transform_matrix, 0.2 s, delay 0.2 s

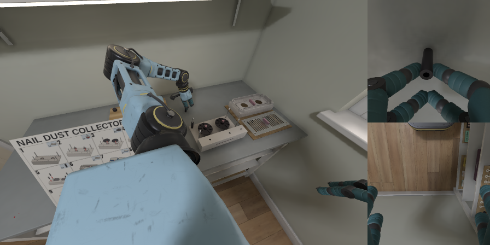R 411 -21 275, 0 0 -100, 0 100 0, 112, tips 19 -66 131, 19 66 131, -19 66 131, -19 -66 131. L 289 649 48, 23 2 -97, -5 100 0, 7, tips 18 10 131, 19 -14 132, -19 -7 130, -19 4 130. Base. Head 72 49. Camera 76 77 578, 20 63 -75, 95 -30 0
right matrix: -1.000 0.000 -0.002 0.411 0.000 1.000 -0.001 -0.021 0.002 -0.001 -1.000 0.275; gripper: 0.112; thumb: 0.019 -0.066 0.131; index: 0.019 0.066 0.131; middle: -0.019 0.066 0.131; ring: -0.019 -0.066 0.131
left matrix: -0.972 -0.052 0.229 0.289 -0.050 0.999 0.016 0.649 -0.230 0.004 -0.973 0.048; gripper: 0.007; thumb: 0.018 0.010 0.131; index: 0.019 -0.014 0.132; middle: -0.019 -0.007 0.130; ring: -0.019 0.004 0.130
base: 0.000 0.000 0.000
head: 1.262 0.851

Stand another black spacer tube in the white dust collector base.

right matrix: -1.000 0.000 -0.003 0.411 0.000 1.000 -0.002 -0.021 0.003 -0.002 -1.000 0.275
left matrix: -0.973 -0.044 0.228 0.300 -0.042 0.999 0.012 0.641 -0.229 0.003 -0.973 0.081; gripper: 0.000; thumb: 0.018 0.000 0.127; index: 0.019 0.002 0.125; middle: -0.019 0.005 0.125; ring: -0.019 -0.008 0.123
